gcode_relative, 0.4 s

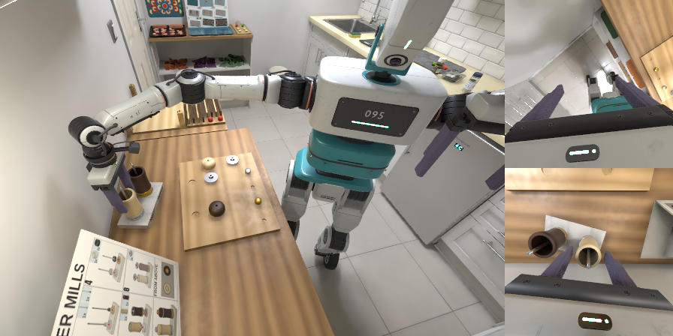R 413 -682 113, 0 0 -100, 94 34 0, 77. L 345 140 382, 0 0 -100, 0 -100 0, 128. Base. Camera 762 -213 719, -69 -13 -71, -23 97 4

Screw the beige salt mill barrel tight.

T1 G91 G1 X0.3 Y0.0 Z0.0 A0.0 B-0.2 C24.7 S43.9
